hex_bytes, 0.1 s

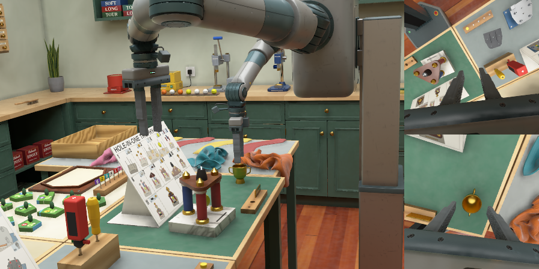R 115 533 1928, 0 100 0, 21 0 98, 80. L -154 273 1316, 0 100 0, -65 0 -76, 39. Base. Camera 642, -1 22 98, 100 6 0

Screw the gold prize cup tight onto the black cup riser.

80080F892800800800603800800800800800800B24800800800
